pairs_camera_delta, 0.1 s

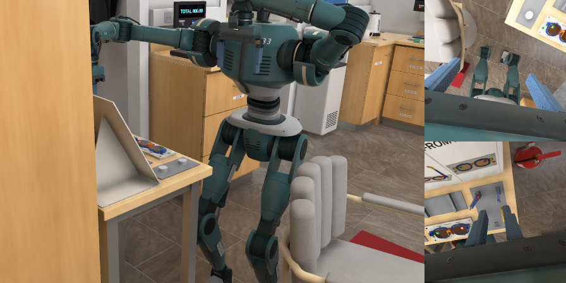R -397 -131 1459, -5 93 36, -75 -27 60, 26. L 75 -220 1312, -5 93 36, -85 -23 48, 110. Base. Camera 564, 5 -93 -36

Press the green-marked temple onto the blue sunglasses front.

R: position x=-11 y=+9 z=+7 rotation rx=+0.1 ry=-0.1 rz=+0.3 | L: position x=+0 y=+0 z=+0 | base forward=+0 left=+0 turn_left=+0.0
